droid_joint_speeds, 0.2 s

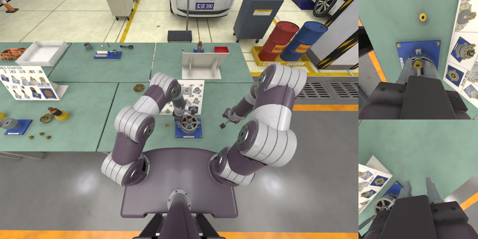R joints 23 13 50 108 0 -14 14, 395 -328 220, 37 -15 -92, -58 -81 -10, 41. L joints -28 49 28 84 0 19 104, 417 -2 129, -1 0 -100, 97 -25 -1, 33. Torso joints 868. Base. Head 0 62. Camera 7 -2 925, 47 0 -88, 0 -100 0

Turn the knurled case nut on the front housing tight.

[0.00, 0.00, 0.00, 0.00, 0.00, 0.00, 0.00, 0.57, 0.01, -0.01, 0.01, 0.00, 0.03, 0.01, 2.17, 0.64, 0.000, 0.000, 0.000, 0.00, 0.00, 0.00]
